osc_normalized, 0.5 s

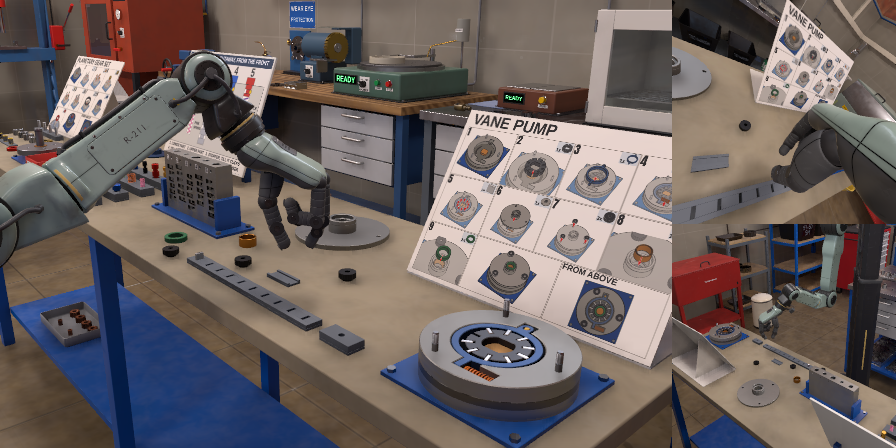R 427 325 108, 1 -1 -100, 98 20 1, 9, tips 19 36 149, 21 76 150, 8 52 89, -13 48 79. Base. Camera 622 -575 430, -14 94 -31, 99 15 0

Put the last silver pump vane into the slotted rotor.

[-0.603, 0.394, -0.094, 0.005, 0.000, 0.487, 0.85, 0.000, 0.000, 0.000, 0.000, 0.000, 0.000, 0.000, 0.000, 0.000, 0.000, 0.000, 0.000, 0.000, 0.000, 0.000]
